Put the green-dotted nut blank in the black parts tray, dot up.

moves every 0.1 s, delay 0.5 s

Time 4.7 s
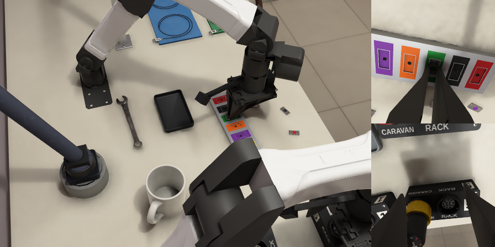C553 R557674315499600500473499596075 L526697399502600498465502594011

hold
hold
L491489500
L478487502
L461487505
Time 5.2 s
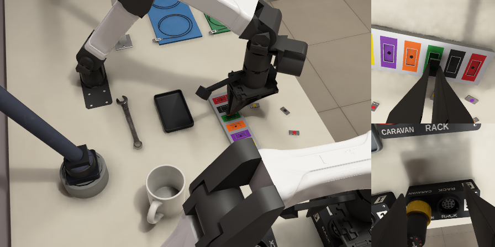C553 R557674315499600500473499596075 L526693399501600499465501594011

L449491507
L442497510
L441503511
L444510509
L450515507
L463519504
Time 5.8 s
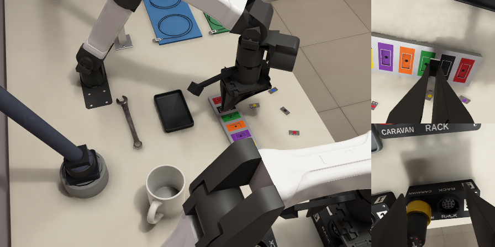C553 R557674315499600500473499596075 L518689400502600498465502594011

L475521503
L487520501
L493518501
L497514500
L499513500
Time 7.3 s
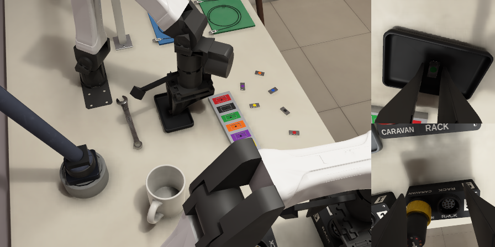C553 R557674315499600500473499596075 L490699404503600498465503594024

L501467498
L500481499
hold
hold
hold
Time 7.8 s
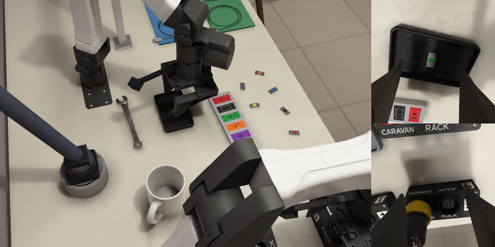C553 R557674315499600500473499596075 L490690404501600499465502594075

hold
hold
hold
hold
hold
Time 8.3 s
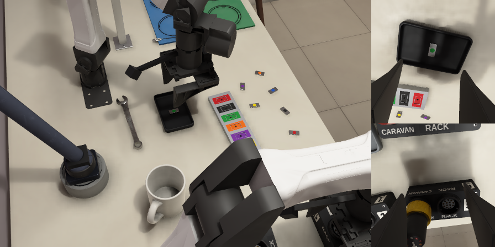C553 R557674315499600500473499596075 L489683404500600499466501594075

hold
hold
hold
hold
hold
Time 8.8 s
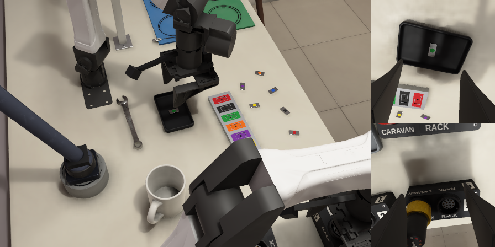C553 R557674315499600500473499596075 L489683404501600499466501594075

done
